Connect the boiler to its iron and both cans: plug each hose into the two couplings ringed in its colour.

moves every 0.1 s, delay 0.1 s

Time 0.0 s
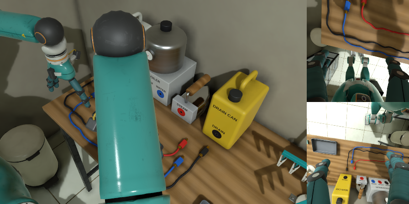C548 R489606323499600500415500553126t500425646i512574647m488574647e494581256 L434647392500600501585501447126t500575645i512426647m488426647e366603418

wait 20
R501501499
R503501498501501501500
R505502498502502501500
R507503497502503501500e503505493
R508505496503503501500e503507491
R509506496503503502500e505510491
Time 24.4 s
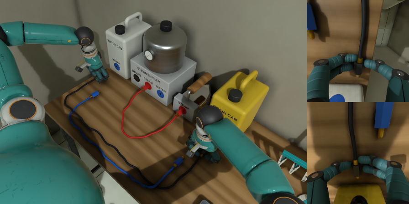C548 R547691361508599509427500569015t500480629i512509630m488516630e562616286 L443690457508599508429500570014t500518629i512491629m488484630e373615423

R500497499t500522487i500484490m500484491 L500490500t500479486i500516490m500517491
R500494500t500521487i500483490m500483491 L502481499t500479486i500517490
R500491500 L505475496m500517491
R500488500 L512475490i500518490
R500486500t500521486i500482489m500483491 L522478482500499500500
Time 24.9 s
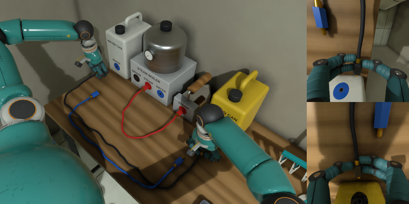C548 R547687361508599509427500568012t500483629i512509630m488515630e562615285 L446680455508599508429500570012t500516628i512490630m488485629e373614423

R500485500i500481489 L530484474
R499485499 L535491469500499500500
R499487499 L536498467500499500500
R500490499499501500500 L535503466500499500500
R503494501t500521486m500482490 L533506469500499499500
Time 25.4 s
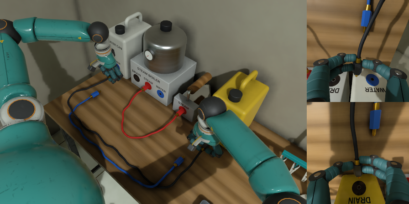C548 R547680361509599509428500569012t500483629i512509631m488515630e561611284 L464676439508599509428499569012t500516629i512491630m488485629e385616430

R505499504 L531508475500499499500
R505502505 L525508487500499500500e527502508
R504503504 L517506500
R502502503 L509503506
L503502504
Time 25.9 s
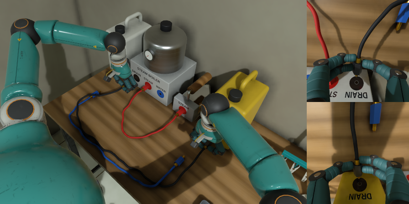C548 R549680363509599508428501569012t500483629i512509631m488515630e561612286 L475679434508599509427499568012t500516629i512491630m488485629e397617434

hold
hold
R504499503 L504499504500498500500
R507499507501501500500 L508499508500496500500
R507500509501502500500 L509500509
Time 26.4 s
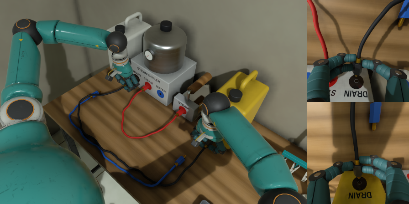C548 R551680365509599509429500570012t500483629i512509631m488515630e561613287 L478679436508599510425500566012t500516628i512491630m488485629e399618434

R507500508 L508500508500498500500
R506500506 L506500507
R506500506 L506500506
R505500506 L506500506
R505499505 L506500507
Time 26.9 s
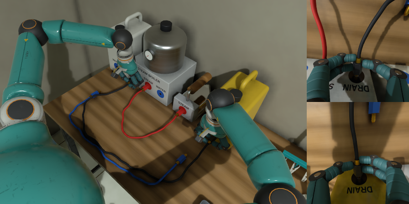C548 R553680368509599509429500570011t500483629i512509631m488515630e560614290 L481679439507599509424499565012t500516628i512491630m488485629e403618435

R506499506 L507499508501500499500
R507500507 L508500508
R508500508 L509500509
R508500508 L510499510
L508500509
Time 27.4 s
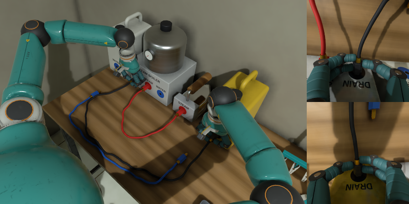C548 R555680370509599508429500570011t500483629i512509631m488514630e559614291 L482679441507599510424499565012t500516628i512491630m488485629e405619436

hold
hold
R505500505 L505500505
R504500503 L503500503
R503500502 L501500500
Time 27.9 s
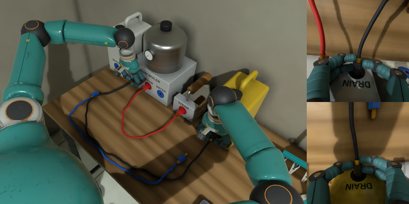C548 R555680370509599509429500570011t500483629i512509631m488514630e560614291 L482679441508599510424499565012t500516628i512491630m488485629e404619436

R502500501 L499500499
R501500501 L499500499
hold
Lt500479486i500519488m500518491
hold
Li500518488
Lt500485490i500512492m500513493
Lt500496497i500499497m500503498
Lt500505501i500490500m500495501
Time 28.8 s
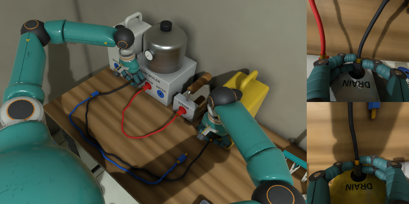C548 R555680370509599509429500570011t500483629i512509631m488514630e560614291 L482679441508599510424500565012t500517629i512490631m488484630e404619435

Lt500506502i500488500m500494501
Lt500507502i500488501m500494501
Lt500504500i500494500
Lt500501499i500499500m500499500
L500499500
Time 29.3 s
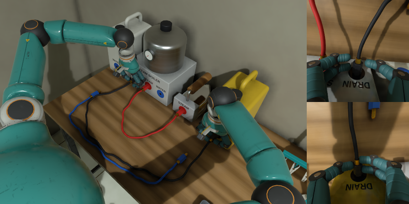C548 R555680370509599509429500570011t500483629i512509631m488514630e560614291 L482679441508599510424500565028t500523630i512478630m488478631e403619435

L498493498t500499500
L497485494500501500500t500494500i500504500m500504500
L496479483501504499500i500505500m500505500
L495478471502509498500i500505500m500505500
L496480461503514497500i500505500m500505500
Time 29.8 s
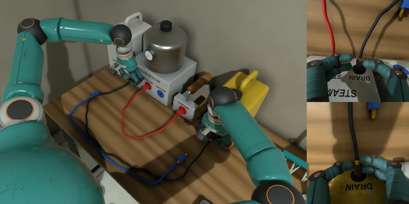C548 R555680370509599509429500570011t500483629i512509631m488514630e560614291 L480671434511599511428500570018t500518629i512483630m488482631e400616434

L501483454504518497500t500498500i500505500m500505500e498491498
L511482455505521496500t500498500i500505500m500505500e510490499
L522481460505523495500t500497500i500505500m500505500
L533480470505523496500t500496500
L540480480505522496500t500496500
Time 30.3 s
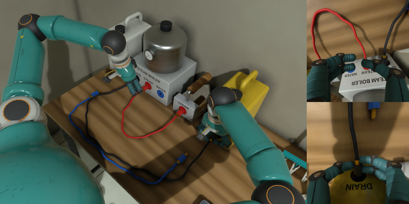C548 R555680370509599509429500570011t500483629i512509631m488514630e560614291 L489661412523596515461496592009t500514629i512489631m488489631e408612434

L545480486505521496500t500500499m500502499
L546480490504520496500t500496497i500505498m500505498
L547481492504519496500t500499499i500501499m500501499e535495495
L547482493505519495500t500496498i500503498m500503498
L547481493505519495500t500500502i500498501m500498501
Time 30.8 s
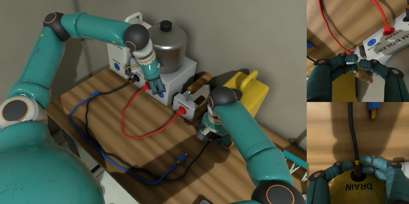C548 R555680370509599509429500570011t500483629i512509631m488514630e560614291 L514650406535593512497488599002t500511628i512492629m488492629e429610432

L546481493505519495500
L546481492505519495500
L547481492505519495500
L547481493505519496500
L546481493505519496500
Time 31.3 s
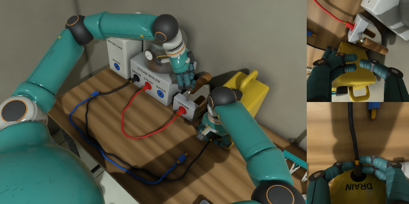C548 R555680370509599509429500570011t500483629i512509631m488514630e560614291 L540639402545589505532479593004t500511630i512491630m488490630e448609425

L546481493505519495500
L546482493505519495500
L546482493505519495500
L542484493504517496500
L531494496503513497500
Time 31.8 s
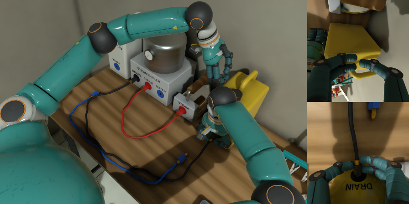C548 R555680370509599509429500570011t500483629i512509631m488514630e560614291 L567628398552585494561468572004t500511630i512491630m488490630e468608411

L520503498503508497500
L510510500
L503512501500501499500
L500513501
L500513501500500500500
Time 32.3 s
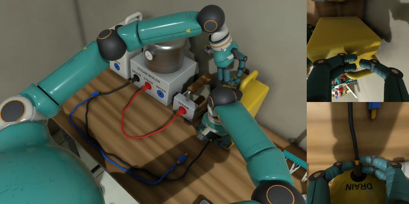C548 R555680370509599509429500570011t500483629i512509631m488514630e560614291 L571633397553584492564466568004t500511630i512491630m488490630e471611409

L500513501
L500514501i500499501
L501514502i500497502
Li500495504
Li500494505
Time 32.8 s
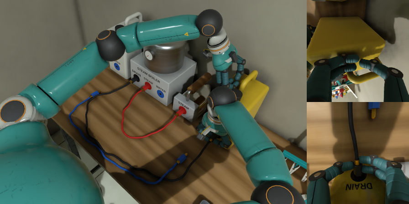C548 R555680370509599509429500570011t500483629i512509631m488514630e560614291 L570634396553584492564466569002t500511630i512495627m488490630e471611410

Li500493505
R502500501 L502513503i500492506
R503500503 L501515503i500491506
R505500505 L500517502i500490507
R507500507 L500518502i500488508
R509500509 L500517502i500486509
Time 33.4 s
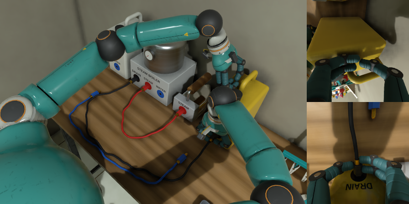C548 R555680370509599509429500570011t500483629i512509631m488514630e559614291 L570635396553584492564466569000t500511630i512497627m488490630e470612410

R511500510 L500517502i500483510
R511500510 L500516501i500481510
Li500478510
L501516502i500476511
Li500474511
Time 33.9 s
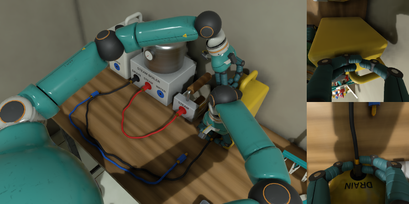C548 R556680371509599508429500570011t500483629i512509631m488514630e559615292 L569635396553584492564465568000t500511630i512499627m488490630e470612411

Li500472511
Lt500503499i500467510m500497500
R508499507 L500512501t500509500i500458508m500491500
R506499505 L500507500i500455507m500491500
R504499503 L500501499i500456505
R502499501 L500496498i500463503
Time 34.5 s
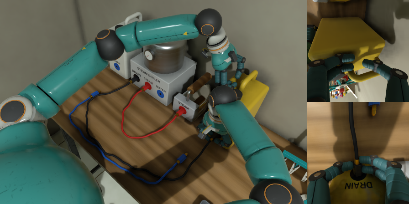C548 R556680371509599509429500570011t500483629i512509631m488514630e560615292 L569633396552585492565466568023t500519630i512477631m488482630e470611410

R500499500e499495499 L501494498i500473503
R499499499 L500493499i500483502
L500495499i500495502
R499499499t500522485i500480487m500482490 Li500503501
Li500520499
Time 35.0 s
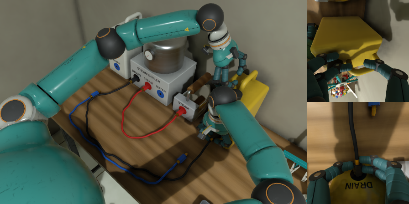C548 R555680370509599509429500571011t500484629i512509631m488514630e559613291 L569630396553585492565466568036t500520630i512454635m488481631e471609409

Li500525497
Li500522496
hold
Li500506498
hold
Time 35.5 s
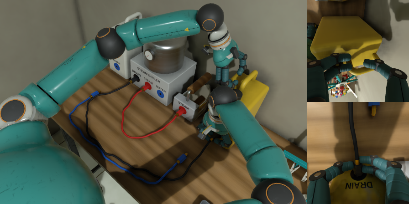C548 R555680370509599509429500571011t500484629i512509632m488514630e559613291 L570630396553585493564466568023t500520630i512480631m488481631e470609409

R500500500
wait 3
Rt500521486i500481487m500482490
Rt500513493i500490493m500490495
Rt500501498i500504498m500501499
Rt500494500i500511499m500506500
Rt500494500i500512499m500507500
Rt500494501i500511499m500506500
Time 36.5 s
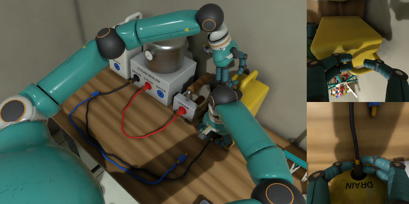C548 R556680370509599509429500570024t500479629i512519630m488520630e559613291 L569630396553585493564466568022t500520630i512481631m488481631e470609409

Rt500497500i500505500m500503500
Rt500499500i500501500
R499499499t500499500i500500501m500501500 L500498500t500503500i500497500m500496500
R498497498 L500491500
R497494497 L495487499499498501500t500503500m500497500
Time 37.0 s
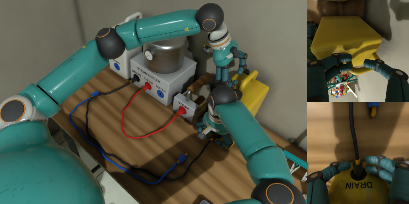C548 R555679370509599509429500570029t500476629i512522631m488522630e559613291 L569628396553585493564466569027t500522630i512479631m488478631e471608408

R497491497 L484491497498492503500
R496489496 L472501496497485505500
R493487494 L464512494495481507500
R489488492500499500500 L460520493494479508500
R485492490500497500500 L458524492494478509500
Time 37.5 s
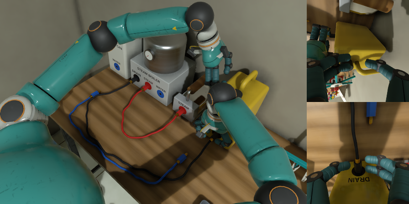C548 R552674367509599509429500570030t500476630i512522631m488523630e559610288 L554631393546589500546476586029t500523630i512478631m488478631e462606416

R481496487499496500500 L458524492494478509500
R479497486499496500500 L459523492494478509500
R478498486500497500500 L459523493494478509500
R479499487500497501500 L458524493494478509500
R481499488499496501500 L458523493494478509500
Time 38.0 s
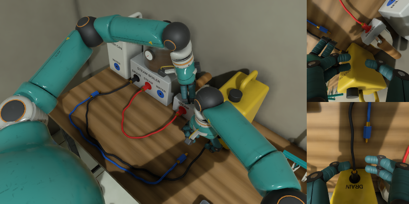C548 R540672359508599509424500564030t500476630i512522631m488523630e560607283 L528646389528596507504492600029t500523630i512478631m488478631e452608423

R483499490499496500500 L459523493494478509500
R486500491 L461522493494479508500e483501509
R489500492500498500500 L464520494495481507500
R491500494500498501500 L470516495496484506500
R493500496 L479513497496488505500
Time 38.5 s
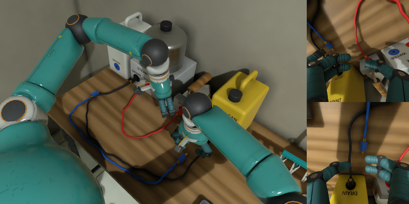C548 R533672355508599510421500561030t500476630i512522631m488523630e560606281 L510656385515599505472499596029t500524630i512478631m488478631e443609428

R496500498e498496501 L488508498497493504500
R498500499 L495503499499497502500
hold
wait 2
R501500500 L500500500
R501500498 B500501501
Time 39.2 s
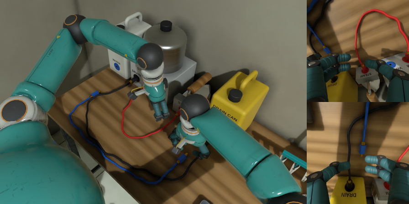C548 R532672354507599509421500561030t500476630i512522631m488523630e560605281 L506658385511599504466500594029t500524630i512478631m488478631e442609428

R502500496 B500502502
R503500495 B500503504
R505500493500501500500 B500504505
R506500491 B501506507
R506500489500502500500 B501507508
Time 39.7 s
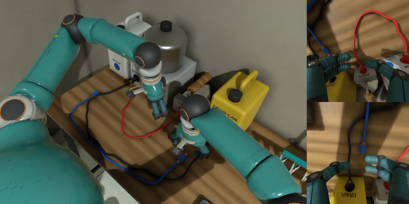C548 R532672354507599509421500561030t500476630i512522631m488523630e560606281 L504658387511599504465500594029t500524630i512478631m488478631e439609430

R508500487 B500508509
R509500485500502500500 B500509510
R510500483500503500500 B501509512
R511500482499503500500 B501510513
R512500481499503500500 B500511514
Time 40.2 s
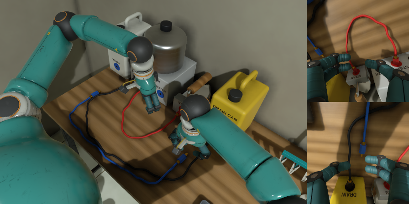C548 R532672354507599510421500561030t500476630i512522631m488523630e559606280 L498658394511599505461500592029t500524630i512478631m488478631e431609434

R512500479500503500500 B500513514
R512500477500503500500 B501513515
R514500477500503500500 B501514516
R516500476500503500500e498499471 B501515518
R515500474500504500500 B501515518
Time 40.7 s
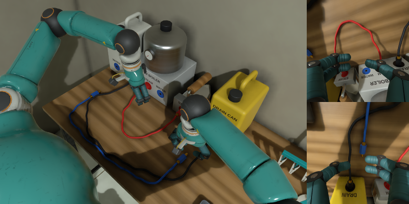C548 R533672354507599510420500561030t500476630i512522631m488523630e557607279 L488658403511599505456500590029t500524630i512478631m488478631e418609440

R514500473500504499500 B501515518
R516501472499504500500 B500516519
R517500472499504500500 B500516520
R516500472500504500500 B501517520
R517500471500504500500 B501517520
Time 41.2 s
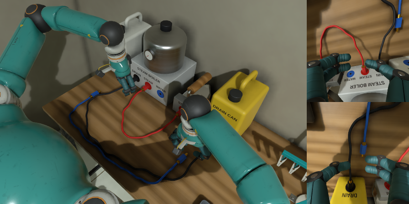C548 R532672354507599510421500561030t500476630i512522631m488523630e551610277 L473658415510599506449500586029t500524630i512478631m488478631e402609446

R517500472499504500500 B501517520
R517500472499504500500 B501517520
R517500471500504500500 B501517520
R516500472500504500500 B500516520
R516500472500504500500 B500516520
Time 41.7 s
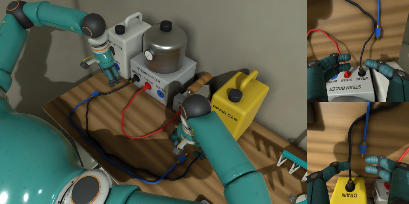C548 R532672354507599509421500561030t500476630i512522631m488523630e542613275 L458658426510599507442500582029t500524630i512478631m488478631e385609451

R516500472500504500500 B501516519
R515500473500504500500 B501516518
R515500475499503500500 B501515518
R515500475499503500500e488508475 B501515518
R515501475500504500500 B501514517
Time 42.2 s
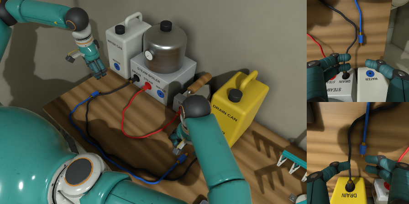C548 R532671354507599509420500560030t500476630i512522631m488523630e532616274 L445658433510599507437500578029t500524630i512478631m488478631e369609454

R513500477500504499500 B500513516
R513500478500503499500 B500513515
R512500480500502500500 B501512514
R511500482500503500500 B501511513
R511500484 B501510512
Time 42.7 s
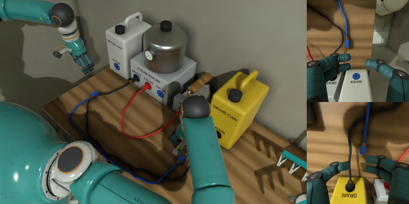C548 R532672354507599510420500560030t500476630i512522631m488523630e523618274 L433658440509599508433500574029t500524630i512478631m488478631e356609456

R509500484500502500500 B500509511
R508500486500502500500 B500508510
R507500488499502500500 B500507508
R506501490 B501506507
R505501492500501500500e496505494 B501505506
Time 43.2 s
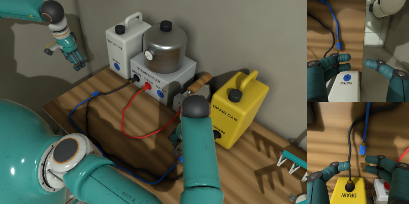C548 R532672354507599509420500561030t500476630i512522631m488523630e517619275 L425658443509599508430500571029t500524630i512478631m488478631e348609456

R504500494 B500504505
R503500496500501500500 B500503503
R501500497
hold
hold
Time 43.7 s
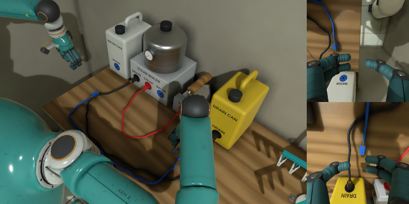C548 R532672354507599509421500561030t500476630i512522631m488523630e515621275 L422658445509599508429500570029t500524630i512478631m488478631e346609457

hold
hold
hold
R499500500500501500500 L506505500
R498501500 L514511501
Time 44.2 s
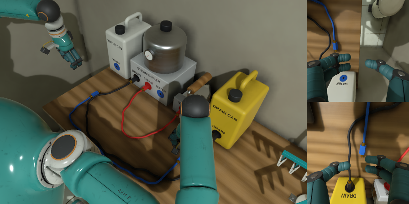C548 R532672354507599509421500561030t500476630i512522631m488523630e515621275 L423659445509599509429500570029t500524630i512478631m488478631e347610457

R497501500500502500500 L523519501500501500500
R496501501500503500500 L531525501
R495501501500504500500 L536530501500501500500
R495502501500504500500 L538532502
R494502501500504500500 L537532501500501500500
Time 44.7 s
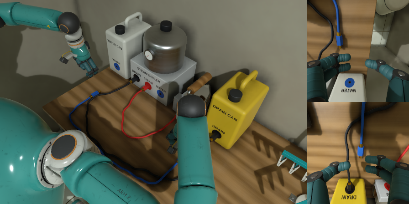C548 R529672354508599508425501566030t500476630i512522631m488523630e515620275 L442674446508599508430500572029t500524630i512478631m488478631e363617458

R493503500500504500500 L534530499
R494505500501504500500 L526528494
R495507500501503500500 L517525489501501499500
R497508500500502500500 L505519484
R499508500 L495512482
